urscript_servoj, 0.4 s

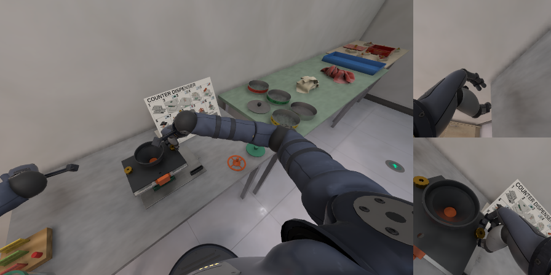R joints 62 29 -69 105 41 -74 45, 553 -32 176, 1 0 -100, 91 42 1, 10, tips 8 28 124, 22 62 126, 7 45 69, -10 41 61, -21 41 56. L joints 69 66 -92 101 14 -74 77, 578 483 151, 11 48 -87, -87 -38 -33, 38, tips 15 -20 124, 24 -73 126, 6 -73 125, -10 -40 66, -21 -39 60. Torso joints 691. Base. Head -21 47. Camera 125 -28 662, 64 -24 -73, -35 -94 0
servoj([1.0778, 0.5071, -1.2103, 1.8298, 0.7183, -1.2963, 0.7911]) # right
rq_move(227) # right
set_thumb([0.008, 0.028, 0.124]) # right
set_index([0.022, 0.062, 0.126]) # right
set_middle([0.007, 0.045, 0.069]) # right
set_ring([-0.010, 0.041, 0.061]) # right
set_little([-0.021, 0.041, 0.056]) # right
servoj([1.2054, 1.1563, -1.6006, 1.7562, 0.2433, -1.2881, 1.3463]) # left
rq_move(154) # left
set_thumb([0.015, -0.020, 0.124]) # left
set_index([0.024, -0.073, 0.126]) # left
set_middle([0.006, -0.073, 0.125]) # left
set_ring([-0.010, -0.040, 0.066]) # left
set_little([-0.021, -0.039, 0.060]) # left
set_torso([0.691])
set_base([0.000, 0.000, 0.0000])
set_head([-0.3623, 0.8176])

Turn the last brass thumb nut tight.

servoj([1.0780, 0.5060, -1.2110, 1.8310, 0.7174, -1.2989, 0.7932]) # right
set_thumb([0.016, 0.026, 0.124]) # right
set_index([0.015, 0.065, 0.126]) # right
servoj([1.2052, 1.1573, -1.6007, 1.7567, 0.2431, -1.2874, 1.3467]) # left
rq_move(155) # left
set_thumb([0.016, -0.020, 0.124]) # left
set_middle([0.007, -0.073, 0.125]) # left
set_ring([-0.010, -0.040, 0.065]) # left
set_base([0.000, 0.000, -0.0002])
